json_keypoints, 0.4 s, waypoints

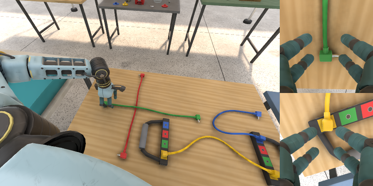R 411 -392 74, 3 21 -98, 100 4 4, 26, tips 18 -21 131, 19 21 131, -19 20 131, -19 -20 131. L 361 360 44, 0 0 -100, -93 -38 0, 41, tips 18 29 131, 19 -29 131, -19 -29 131, -19 29 131. Base. Camera 117 38 589, 53 31 -79, 51 -86 0
{"right": {"points": [406.7, -416.9, 191.7, 387.9, -392.8, 73.4, 433.7, -391.2, 75.3], "thumb": [18.3, -21.0, 130.8], "index": [18.6, 21.1, 131.2], "middle": [-18.6, 20.1, 131.2], "ring": [-18.6, -20.3, 131.0]}, "left": {"points": [360.4, 360.4, 164.2, 332.3, 348.4, 44.2, 388.7, 371.4, 44.2], "thumb": [18.4, 28.6, 131.3], "index": [18.6, -28.5, 131.3], "middle": [-18.6, -28.6, 131.2], "ring": [-18.6, 28.7, 131.1]}, "base": [0.0, 0.0, 0.000]}

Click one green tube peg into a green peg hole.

{"right": {"points": [406.7, -416.9, 191.4, 379.0, -393.0, 72.8, 442.6, -390.7, 75.4], "thumb": [18.3, -30.0, 130.8], "index": [18.6, 30.1, 131.2], "middle": [-18.6, 30.1, 131.2], "ring": [-18.6, -29.3, 131.0]}, "left": {"points": [362.3, 356.5, 150.8, 339.6, 346.9, 30.8, 385.2, 365.8, 30.8], "thumb": [18.4, 23.6, 131.3], "index": [18.6, -22.5, 131.3], "middle": [-18.6, -23.6, 131.2], "ring": [-18.6, 23.7, 131.1]}, "base": [0.3, -0.3, 0.000]}
